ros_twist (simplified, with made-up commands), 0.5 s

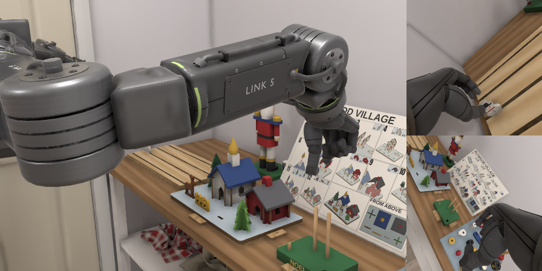R 501 -399 1047, 0 0 -100, 83 56 -1, 24, tips 13 14 91, 14 65 91, 5 36 62, -9 34 55, -18 33 50. L 503 645 862, 5 0 -100, -98 -19 -4, 20, tips 13 -23 104, 20 -55 105, 5 -55 105, -8 -34 55, -18 -33 50. Base. Camera 114 -908 1280, 35 90 -27, 93 -38 -4

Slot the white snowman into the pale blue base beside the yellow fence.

right_twist: {linear: {x: 0.000, y: 0.000, z: 0.000}, angular: {x: 0.00, y: 0.00, z: 0.00}}
right_gripper: {position: 0.025}
right_thumb: {thumb_x: 0.000, thumb_y: 0.000, thumb_z: 0.000}
right_index: {index_x: 0.000, index_y: 0.000, index_z: 0.000}
right_middle: {middle_x: 0.000, middle_y: 0.000, middle_z: 0.000}
right_ring: {ring_x: 0.000, ring_y: 0.000, ring_z: 0.000}
right_little: {little_x: 0.000, little_y: 0.000, little_z: 0.000}
left_twist: {linear: {x: 0.000, y: 0.001, z: -0.001}, angular: {x: 0.00, y: 0.00, z: 0.00}}
left_gripper: {position: 0.020}
left_thumb: {thumb_x: 0.000, thumb_y: 0.000, thumb_z: 0.000}
left_index: {index_x: 0.000, index_y: 0.000, index_z: 0.000}
left_middle: {middle_x: 0.000, middle_y: 0.000, middle_z: 0.000}
left_ring: {ring_x: 0.000, ring_y: 0.000, ring_z: 0.000}
left_little: {little_x: 0.000, little_y: 0.000, little_z: 0.000}
cmd_vel: {linear: {x: 0.000, y: 0.000}, angular: {z: 0.000}}
